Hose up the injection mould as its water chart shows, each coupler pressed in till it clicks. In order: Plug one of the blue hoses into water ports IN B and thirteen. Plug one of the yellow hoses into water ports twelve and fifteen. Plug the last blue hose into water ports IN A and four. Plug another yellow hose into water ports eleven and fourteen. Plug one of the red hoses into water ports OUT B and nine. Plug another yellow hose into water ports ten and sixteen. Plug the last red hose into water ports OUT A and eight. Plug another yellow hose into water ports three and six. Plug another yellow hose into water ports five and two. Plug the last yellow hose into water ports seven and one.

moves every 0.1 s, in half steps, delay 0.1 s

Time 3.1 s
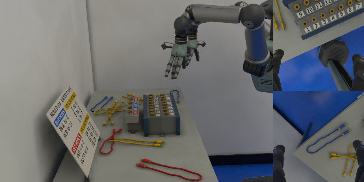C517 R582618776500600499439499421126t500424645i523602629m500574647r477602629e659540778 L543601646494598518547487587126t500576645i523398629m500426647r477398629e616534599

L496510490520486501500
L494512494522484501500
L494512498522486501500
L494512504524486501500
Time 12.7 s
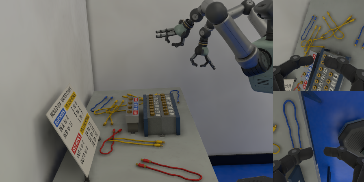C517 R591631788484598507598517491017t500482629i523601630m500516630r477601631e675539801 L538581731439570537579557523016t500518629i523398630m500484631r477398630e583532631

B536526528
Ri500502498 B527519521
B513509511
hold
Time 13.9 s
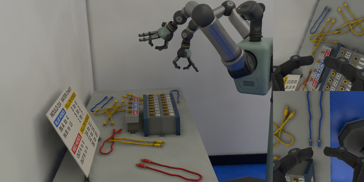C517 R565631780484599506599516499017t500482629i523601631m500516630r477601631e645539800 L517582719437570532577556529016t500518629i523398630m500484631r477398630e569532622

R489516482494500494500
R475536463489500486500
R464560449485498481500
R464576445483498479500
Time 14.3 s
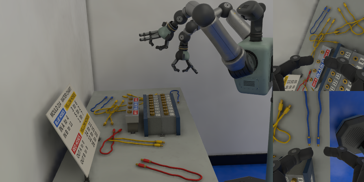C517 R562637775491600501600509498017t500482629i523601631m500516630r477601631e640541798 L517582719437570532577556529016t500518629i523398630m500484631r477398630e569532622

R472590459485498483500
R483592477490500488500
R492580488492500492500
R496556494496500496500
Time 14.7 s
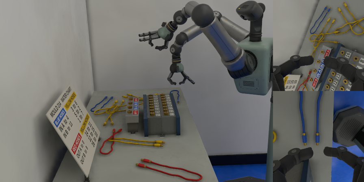C517 R556656767504600491600496499017t500482629i523601631m500516630r477601631e623553794 L516582719437570532577556529016t500518629i523398630m500484631r477398630e569532622

R500528496498500498500
R502506498
R502498500
hold
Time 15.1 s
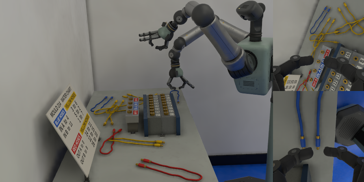C517 R555662766506599490600494499017t500482629i523601631m500516630r477601631e619559794 L517582719437570532577556529016t500518629i523398630m500484631r477398630e569532622

R502502500
R504520498500504502500e494510500
R506542496500508500500
R508554494500510500500
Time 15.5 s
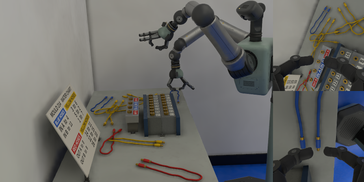C517 R556665766505599490600495497017t500482629i523601631m500516630r477601631e619559794 L517582719437570532577556529016t500518629i523398630m500484631r477398630e569532622

R506556494500510500500
R506548496
R506538498500504502500
R504530498
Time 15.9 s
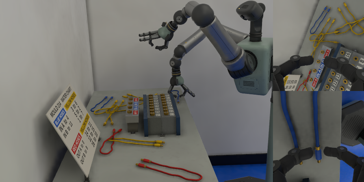C517 R556676765505599489599494491017t500482629i523601631m500516630r477601631e616567796 L517582719437571532577556529016t500518629i523398630m500484631r477398630e569532622

R504528498
R502528500
R502526500e492534508
R504518500
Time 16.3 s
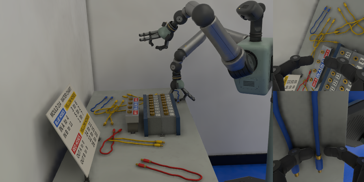C517 R556682765503599489599496491016t500483628i523601631m500516630r477601631e615571796 L517582719437570532577556529016t500518629i523398630m500484631r477398630e569532622

Rm500500501
Rt500498502
Rt500498503
Rm500501502
R506512502t500498504
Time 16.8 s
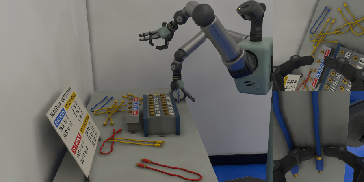C517 R556682765502599489599497490016t500483627i523601631m500516629r477601631e615573798 L517582719437570532577556529016t500518629i523398630m500484631r477398630e569532622

R504508504t500499503i500502498m500500502r500502498
Rt500503502m500496501
Rt500504502
Rm500496500
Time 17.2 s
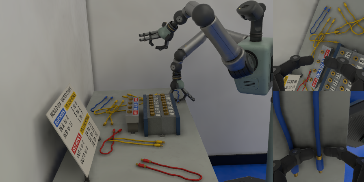C517 R556682765502599489600497491014t500484628i523601631m500515630r477601631e615573798 L517582719437570532577556529016t500518629i523398630m500484631r477398630e569532622

Rt500503501m500496500
Rt500503501m500496501
Rm500496501
Rm500496501
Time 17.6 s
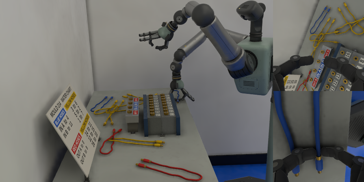C517 R556682765503599489599496491005t500488628i523600631m500511630r477600631e615573798 L517582719437570532577556529016t500518629i523398630m500484631r477398630e569532622

Rt500503501m500495500
Rt500501501
Ri500502498m500497499r500502498
Rt500502499i500499500m500494497r500499500
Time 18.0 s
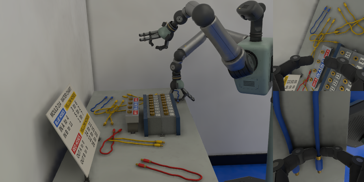C517 R556682765503599489599496491004t500488628i523600631m500509630r477600631e615573798 L517582719437570532577556529016t500518629i523398630m500484631r477398630e569532622

Rt500504498i500496503m500492495r500496503
Ri500494505m500492496r500494505
Ri500495504r500495504
Ri500497502r500497502
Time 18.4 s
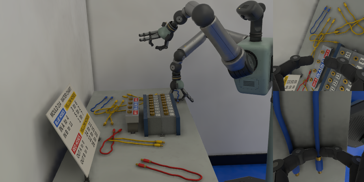C517 R556682765503599489599496491002t500489627i523593637m500508629r477593637e615573798 L517582719437570532577556529016t500518629i523398630m500484631r477398630e569532622

Ri500497502r500497502
hold
Ri500497502r500497502
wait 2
R512482502500498500500t500505498m500490495
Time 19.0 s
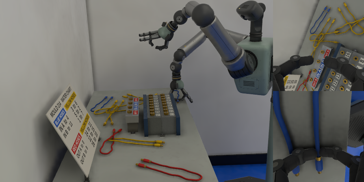C517 R556682765503599489599496491002t500489627i523588641m500508629r477588641e615573798 L517582719437570532577556529016t500518629i523398630m500484631r477398630e569532622

R520460505498494504500t500510495i500502499m500482489r500502499 L504500504
R534458511499484516500t500513492i500501499m500478484r500501499 L511512522496500492500
R551474516499476524500t500511494m500483489 L520526541489500484500
R559484522499472528500t500508496i500499501m500487492r500499501 L527540565483498479500
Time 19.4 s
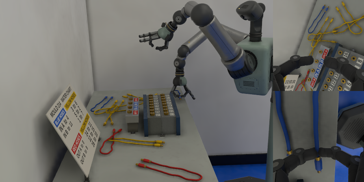C517 R561676767497599489600503499000t500489627i523588640m500507629r477588640e621568803 L517584721440574531580553528016t500518629i523398630m500484631r477398630e569532624

R561490522499472530500t500510495i500496502m500484490r500496502 L529552579481498475500
R561494520501472530500t500512493i500496502m500482487r500496502e593514566 L529560585479498473500e505490628
R559492518503472530500t500514492i500498501m500479485r500498501e597530566 L529562583479498471500e517496633
R559492516505472530500t500515490i500497501m500477482r500497501e603542562 L529566579481498471500e509514634
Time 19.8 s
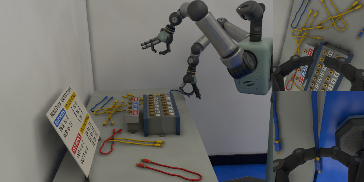C517 R573674771477596486595525520000t500490628i523584642m500507629r477584642e640567817 L523596738455588518589540523016t500518629i523398630m500484631r477398630e568529647

R555494514507474528500t500516489m500474480e600542552 L529576573481498473500
R542494510507480522500t500516488i500497502r500497502e579536535 L525588563483498475500
R530494507505488516500i500496502r500496502e563530524 L520596553483498477500
R516498501502494508500t500515489m500476482e535520513 L516604541485498479500
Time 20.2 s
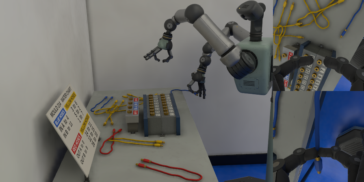C517 R583673775461591485583541537000t500490628i523582644m500506629r477582644e660575829 L529614754475597504595524520016t500518629i523398630m500484631r477398630e568535675

Rt500512492m500481487 L513612531487498480500
Rt500509495i500496501m500486492r500496501 L511618522489498484500
Rt500508496i500497501m500487493r500497501 L511620516491500486500
L511612514494500488500
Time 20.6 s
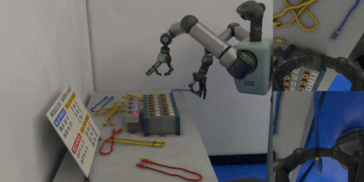C517 R584673775460590485582543538000t500489629i523576646m500506630r477576646e665578830 L532639761488599494597513519016t500518629i523398630m500484631r477398630e565550692

Ri500501500r500501500 L508600510494498490500
Rt500509494 L506576508496500492500
L504554504496500494500
L502526500
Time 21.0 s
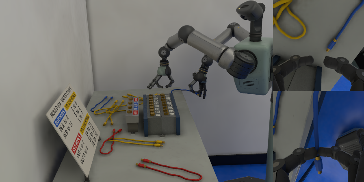C517 R584673775460590485582543538000t500489629i523577646m500507631r477577646e665578830 L534659764496599489598506519016t500518629i523398630m500484631r477398630e563564701

Ri500500499
Rr500500499
hold
R500498498i500501500
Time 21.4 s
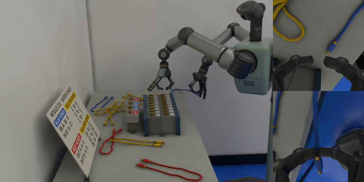C517 R584673775460590485582543538000t500489629i523576645m500507631r477576646e665577830 L534662764497599488598506519016t500518629i523398630m500484631r477398630e563566703

Rr500501500
R500498498 L500498496
R498498496 L498500494
hold
hold
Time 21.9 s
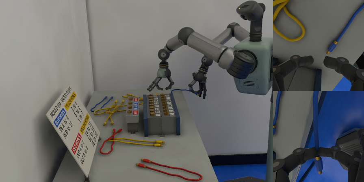C517 R584673775460590485582543538000t500489629i523578645m500507631r477578645e664577830 L533662764497599488598506519016t500518629i523398630m500484631r477398630e563566703

L502498496
hold
L508502500500504500500
L522514505500510504500
L537526513500518506500
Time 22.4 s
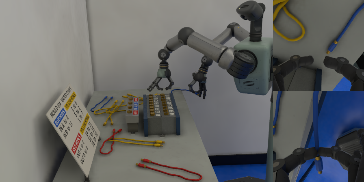C517 R584673775460590485582543538000t500489629i523577645m500507631r477578645e664577830 L534662764497599488598506518016t500518629i523398630m500484631r477398630e563566703

L545532516500522508500
L543536516500520508500
L530534511500514506500
L518532503500508502500
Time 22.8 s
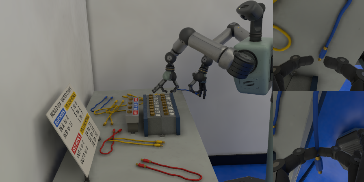C517 R584673775460590485582543538000t500489629i523577645m500507631r477578645e664577830 L542669768490599489599511504016t500518629i523398630m500484631r477398630e565568706

L508532500500504502500
L504534498
L502532498
L500530498
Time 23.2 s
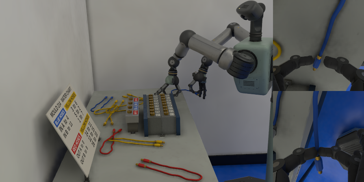C517 R584673775460590485582543538000t500489629i523577645m500507631r477578645e664577830 L545677769488599489599512500016t500518629i523398630m500484631r477398630e566572708

L500530498
L500526496
L502514496
hold
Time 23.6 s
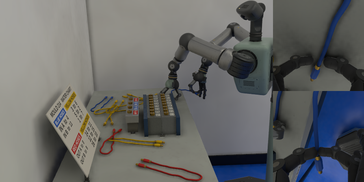C517 R584673775460590485582543538000t500489629i523577645m500507631r477578645e664577830 L545682769488599489599512500015t500517628i523398630m500484631r477398630e565575709

Lt500502502
L498506496t500503503
hold
L500506494t500504504
Lt500500503i500499499m500503500r500499499
Lt500497502m500505500
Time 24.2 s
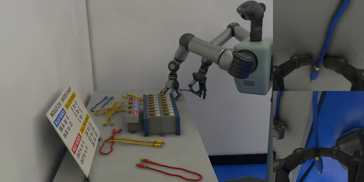C517 R584673775460590485582543538000t500489629i523577645m500507631r477578645e664577830 L545683769488599490599512500015t500517627i523398630m500484631r477398630e565576709

Lm500505500
Lt500498502m500505500
L498506494t500498502m500505500
Lm500505500
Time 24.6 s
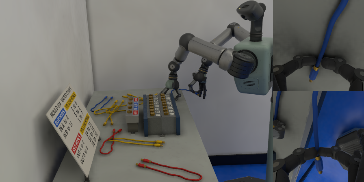C517 R584673775460590485582543538000t500489629i523577645m500507631r477578645e664577830 L545683769488599490599512500006t500513627i523399630m500489630r477399630e565576709

Lt500498502m500505500
Lt500498502m500505500
Lt500497502m500506500
Lt500500501i500499499m500504498r500499499
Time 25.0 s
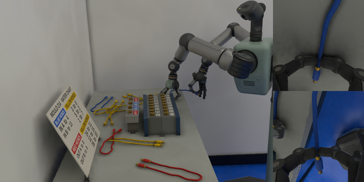C517 R584673775460590485582543538000t500489629i523577645m500507631r477578645e664577830 L545683769488599490599512500003t500512628i523399631m500491631r477399631e565575709

Lt500498499i500501501m500507496r500501501
Rm500486491 Lt500496498i500505504m500510494r500505504
Li500507506r500507506
Li500507505r500507505
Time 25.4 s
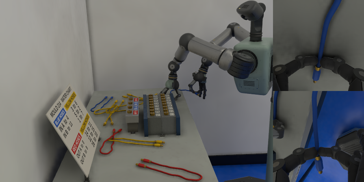C517 R584673775460590485582543538000t500489629i523577645m500507631r477578645e664577830 L544683769488599490599512500002t500512627i523401632m500492631r477401632e565576709

Li500506505r500506505
Li500507504r500507505
Li500507504r500507504
Li500506503r500506504
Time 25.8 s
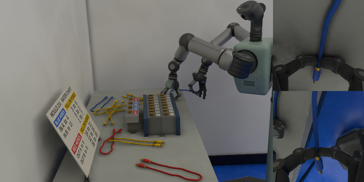C517 R584673775460590485582543538000t500489629i523577645m500507631r477578645e664577830 L544683769488599490599513500002t500512627i523409639m500492630r477407637e565576709

Li500507504r500506504
Li500507504r500507504
Li500507504r500506504
R500490500504498496500 L502496492502498496500t500492497i500505503m500515491r500504502
